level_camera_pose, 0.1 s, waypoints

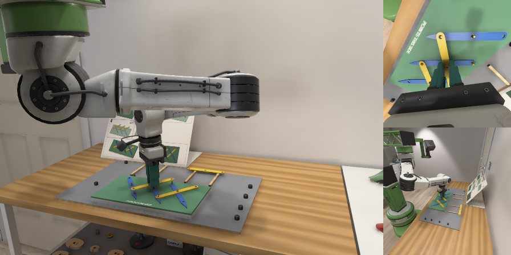R -139 405 895, 0 100 0, -48 0 88, 15. Base. Camera 461, -1 25 97, 100 4 0
R465601474500600500452500588015 B500500500

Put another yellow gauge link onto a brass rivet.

R466603474500600500452500588000
